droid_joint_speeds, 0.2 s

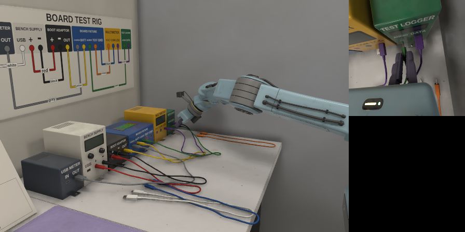R joints 6 79 -68 56 -49 -69 -55, 794 -325 52, 70 0 -71, 0 -100 0, 8. Torso joints 463. Base. Camera 279 797 393, 42 -88 -24, -90 -43 0

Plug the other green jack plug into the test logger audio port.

[0.08, 0.06, -0.02, -0.26, -0.08, 0.06, 0.17, 1.00, 0.000, 0.000, 0.000, 0.00]
